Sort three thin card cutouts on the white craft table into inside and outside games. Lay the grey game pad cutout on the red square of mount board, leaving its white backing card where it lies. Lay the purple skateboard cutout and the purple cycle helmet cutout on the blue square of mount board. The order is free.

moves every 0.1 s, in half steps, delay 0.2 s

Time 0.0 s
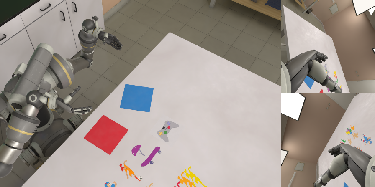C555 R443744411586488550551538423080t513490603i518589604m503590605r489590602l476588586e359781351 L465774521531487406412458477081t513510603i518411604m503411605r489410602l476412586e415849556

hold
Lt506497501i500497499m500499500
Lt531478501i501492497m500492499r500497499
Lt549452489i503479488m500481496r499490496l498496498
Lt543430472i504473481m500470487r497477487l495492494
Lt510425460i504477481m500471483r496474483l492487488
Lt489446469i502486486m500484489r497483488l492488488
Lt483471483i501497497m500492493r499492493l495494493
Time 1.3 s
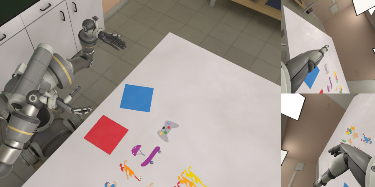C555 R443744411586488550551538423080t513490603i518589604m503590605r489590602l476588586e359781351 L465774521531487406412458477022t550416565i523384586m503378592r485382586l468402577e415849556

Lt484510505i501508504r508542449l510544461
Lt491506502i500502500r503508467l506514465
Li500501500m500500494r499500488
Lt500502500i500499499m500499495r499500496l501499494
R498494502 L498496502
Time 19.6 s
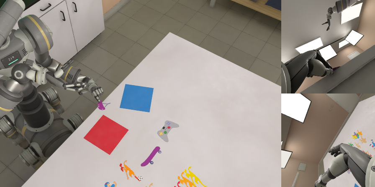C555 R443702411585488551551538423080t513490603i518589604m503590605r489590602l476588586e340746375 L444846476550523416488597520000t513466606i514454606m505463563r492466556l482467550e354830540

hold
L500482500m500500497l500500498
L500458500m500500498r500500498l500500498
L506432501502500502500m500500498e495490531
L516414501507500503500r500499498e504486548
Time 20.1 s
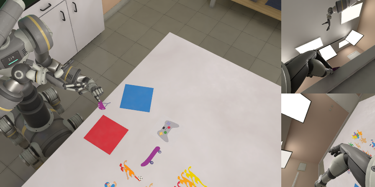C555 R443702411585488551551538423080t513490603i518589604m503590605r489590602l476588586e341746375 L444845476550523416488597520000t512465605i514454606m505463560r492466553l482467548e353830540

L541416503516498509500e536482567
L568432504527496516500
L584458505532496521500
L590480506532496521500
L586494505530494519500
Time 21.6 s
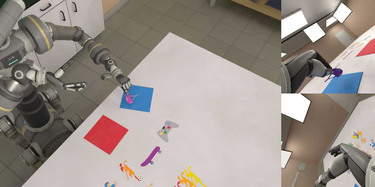C555 R443702411585488551551538423080t513490603i518589604m503590605r489590602l476588586e341746374 L485831479542568440461573556000t512466605i514455606m505463558r492465551l482467546e404806572

L494524509
L494520509
L494518509
L497512505
hold
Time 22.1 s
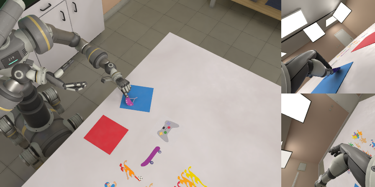C555 R443702411585488551551538423080t513490603i518589604m503590605r489590602l476588586e341746374 L484839480542568440461573556000t512466605i514455606m505463558r492465551l482467546e398813568

L500500500
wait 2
Lt501495498i501505498r500500501
L500498500t500502499i500498499m500500502r500500502l500500501
Lt500508499i499493499m500500504r500501504l500500503
Lt500509500i499492500m500500504r500501504
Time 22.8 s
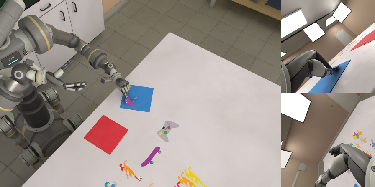C555 R443702411585488551551538423080t513490603i518589604m503590605r489590602l476588586e341746374 L483841481542568440461573556000t513466605i514455606m505463558r492466551l482467546e397814567

Lt500508500i499493500m500500502r500501502l500501502
Lt500504500m500500501r500500501l500500501
Li500499500l500500501
hold
hold
hold
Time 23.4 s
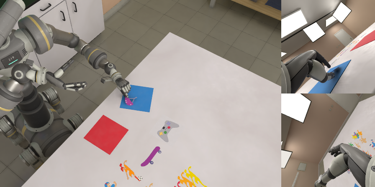C555 R443702411585488551551538423080t513490603i518589604m503590605r489590602l476588586e341746374 L483841481542568440461573556007t513475604i513447605m505463562r492466555l482467550e397814567

L494498509
L485496521
L477490530
L476480537e476476535
L478468534
L483458527
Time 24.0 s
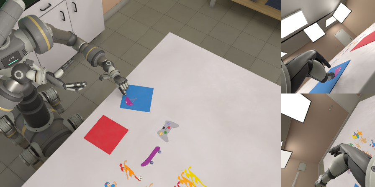C555 R443702411585488551551538423080t513490603i518589604m503590605r489590602l476588586e341746374 L480839486542568440461573556007t513475604i513447605m505463562r492466555l482467550e393813570

L487456517
L494458509
L499466504
L498474500
L500486500
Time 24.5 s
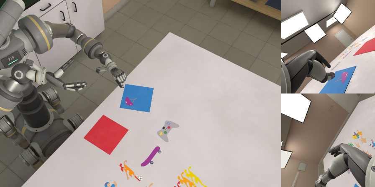C555 R443702411585488551551538423080t513490603i518589604m503590605r489590602l476588586e340746375 L476828491542568440461573556007t513475604i513447605m505463562r492466555l482467550e391804579

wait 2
L500500500
hold
Lt508496500i500494501m500500503
Lt528484495i499473500m499497519r500500511l500501503
Lt541469484i502450490m497466541r498486536l499498519
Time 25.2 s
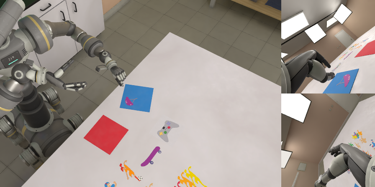C555 R443702411585488551551538423080t513490603i518589604m503590605r489590602l476588586e340746375 L476826491542568440461573556007t513475604i513446605m505463562r492466555l482467550e392801581

Lt535457470i506444478m496421530r495445543l491472537
Lt509452463i509462480m498416506r493419520l486440526
Lt494465471i507482486m501442485r495425491l486436505
Lt496484485i504495495m502480487r499466487
Lt497496497i502499499r500492494
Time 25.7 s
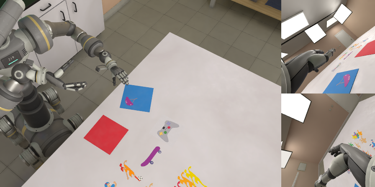C555 R443702411585488551551538423080t513490603i518589604m503590605r489590602l476588586e340746375 L476826491542568440461573556027t557425572i519385588m502386598r486404599l472428589e392801581

Lt496504507i502507507m501531515r501515509l499498498
Lt490511513i503515512m501575505r503557510l503527511
Lt482515514i503517512m501586469r506582481l511561499
Lt480514509i501518510m501558452r505566454l513564473
Li500512506r503529452l505540460
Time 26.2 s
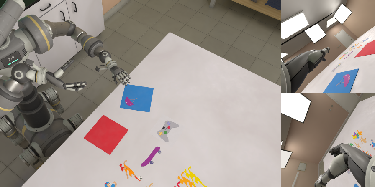C555 R443702411585488551551538423080t513490603i518589604m503590605r489590602l476588586e341746375 L476826491542568440461573556000t545422574i524393594m504429605r487421601l470416585e392801581

Lt492503501l504510469
Lt499502500m500500494l503500490
L502500498t500502500m500499495r500500497l502499496
L509498482506502497500
L519494458511502496500t500501500
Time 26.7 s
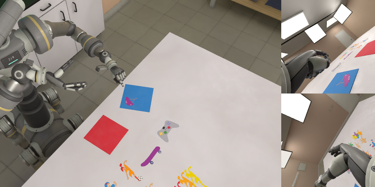C555 R443702411585488551551538423080t513490603i518589604m503590605r489590602l476588586e341746375 L476826491542568440461573556000t528433579i524407602m505467556r492469550l481469548e392801581

L534492429517504493500
L542490407523506490500
L540490414523504490500
L531490436517502493500e601432462
L523492449513502494500e570456461
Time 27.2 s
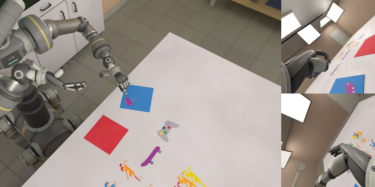C555 R443702411585488551551538423080t513490603i518589604m503590605r489590602l476588586e340746375 L484824475544573448468567567000t528434579i524408602m505466554r492469549l482469546e413791578

L522494449513502494500e561466457
L524494451513502494500
L521496458511502496500
L518496462509502496500
L516496463509502496500
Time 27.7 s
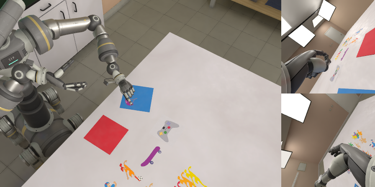C555 R443702411586488550551538423080t513490603i518589604m503590605r489590602l476588586e341746374 L491823462548577457472560575000t528434579i524408602m505466554r492469549l482469546e434778568

L515496459509502496500
L515498459508502497500
L515498459508502497500
L517496460509502496500
L519496460509502496500
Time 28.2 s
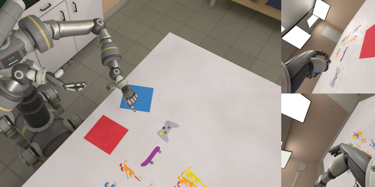C555 R443702411586488550551538423080t513490603i518589604m503590605r489590602l476588586e341746374 L495822452550578463475554580000t528434579i524408602m505466554r492469549l482469546e442776558

L517500460509502496500
L517500460511502496500
L519498460511502496500
L525502447513504494500
L531508432517504493500
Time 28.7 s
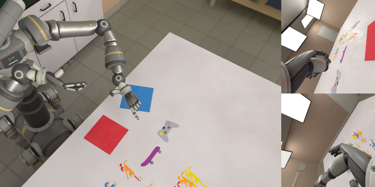C555 R443702411585488551551538423080t513490603i518589604m503590605r489590602l476588586e341746374 L500822441552579469479547585000t528434579i524408602m505466554r492469549l482469546e451766544

L535508421521504490500
L543514409526504487500
L547526400532504486500
L550534402532506486500
L543542411526506487500
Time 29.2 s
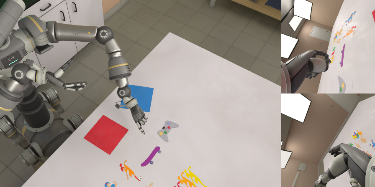C555 R443702411586488551551538423080t513490603i518589604m503590605r489590602l476588586e341746374 L510825421558579481486532594000t528434579i524408602m505466554r492469549l482469546e457752514

L527546436517502493500
L513536459
L505524483
hold
L500504502
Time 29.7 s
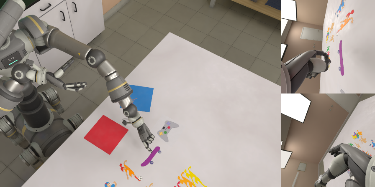C555 R443702411586488551551538423080t513490603i518589604m503590605r489590602l476588586e341746374 L518833403563577492490518598000t528434579i524408602m505466554r492469549l482469546e448759480

hold
hold
hold
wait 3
R502508498 L498510500
R505524495e513532496 L500528502e508514497
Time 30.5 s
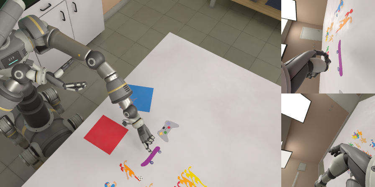C555 R443702411585488551551538423080t513490603i518589604m503590605r489590602l476588586e341746374 L519834404563577493490518598000t528434579i524408602m505466554r492469549l482469546e447761479

R505542495502500502500e523556490 L500546500502500502500e520522497
R507548495e528560487 L502552500e529522501
R500530500500500500500e522544488 L506532499498502500500e527512505
R492504510498500498500e513522494 L502502502e520500509
R490492512 L500488500498500498500
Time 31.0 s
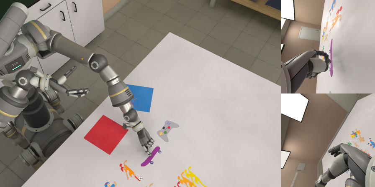C555 R445711410586489550550539423080t513490603i518589604m503590605r489590602l476588586e344756373 L519844404563578493490517598000t528434579i524408602m505466554r492469549l482469546e450766479

L500492500
R500504498500500500500
hold
hold
L500498500499506504500
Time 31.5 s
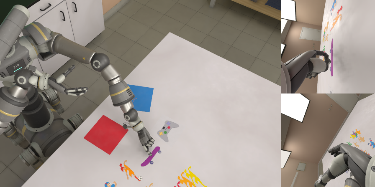C555 R443711411586488551551538423080t513490603i518589604m503590605r489590602l476588586e346758372 L519843404563577492491518598000t528434579i524408602m505466554r492469549l482469546e453765480

L502500498497512509500
L508502499498516513500
L510502498499518514500
L511498502500518512500
L507498505499514508500
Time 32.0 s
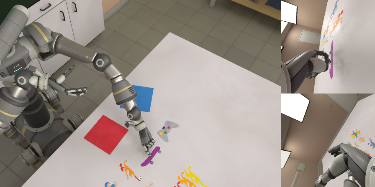C555 R443711411586489551551538423080t513490603i518589604m503590605r489590602l476588586e346758372 L519843403557581485498519598000t528434579i524408602m505466554r492469549l482469546e454771485

L504498501497510507500
hold
L500502500
hold
hold
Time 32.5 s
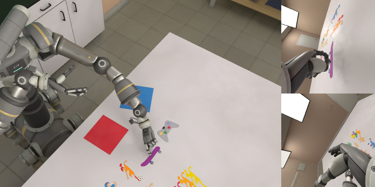C555 R443711411586488551551538423080t513490603i518589604m503590605r489590602l476588586e346758372 L521843403550584480506520598000t528434579i524408602m505466554r492469549l482469546e453780487

Le501508504
Le499514506
Le497518507
Le497518505
Le495520505
Le495520505
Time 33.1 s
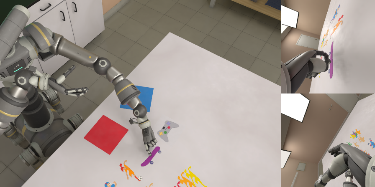C555 R443711411586488551551538423080t513490603i518589604m503590605r489590602l476588586e346758372 L521843403550584480506520598000t528434579i524408602m505466554r492469549l482469546e453783488

L500500498e494520503
Le494522501
Le492522501
Le492524499
Le489524498
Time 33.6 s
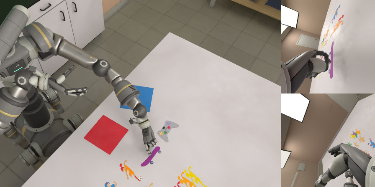C555 R443711411586488551551538423080t513490603i518589604m503590605r489590602l476588586e346758372 L521843403550584480506520598000t528434579i524408602m505466554r492469549l482469546e452788489

Le489524496
Le489522494
Le487522494
Le486522490
hold
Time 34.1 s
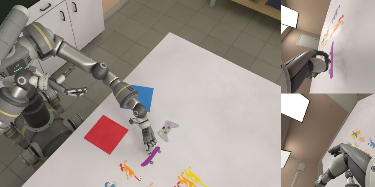C555 R443711411586488551551538423080t513490603i518589604m503590605r489590602l476588586e346758372 L521843403550584480506520598000t528434579i524408602m505466554r492469549l482469546e449794489

L500500500
hold
hold
hold
L504510499502506498500
L508520499501510496500
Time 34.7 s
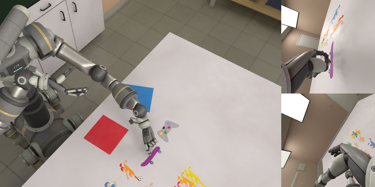C555 R443711411586488551551538423080t513490603i518589604m503590605r489590602l476588586e346758372 L521843403550584480506520598000t528434579i524408602m505466554r492469549l482469546e447797488

L506522499499508496500
L500516498
L500508500
L498504502
L488502510
